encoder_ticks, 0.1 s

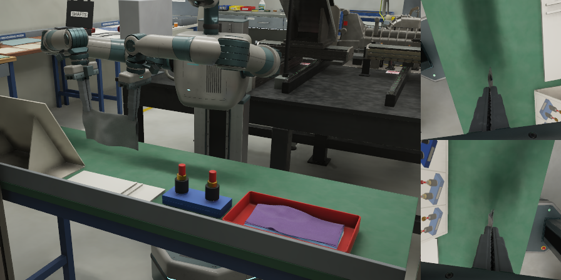R joints 109 75 -93 130 -74 92 -25, 428 -359 160, 3 12 -99, -99 16 -1, 3. L joints 103 1 -88 102 -78 82 1, 461 -154 160, -1 -13 -99, 99 -16 1, 2. Torso joints 622. Base. Camera 1869 614 645, -89 -30 -34, -32 95 1
3291,2901,988,3530,1206,3094,1766,3,3220,2065,1044,3204,1164,2981,2062,2,622,0,0,2048

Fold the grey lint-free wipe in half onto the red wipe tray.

3299,2891,996,3526,1215,3102,1771,3,3232,2068,1049,3207,1169,2989,2067,3,622,0,0,2048
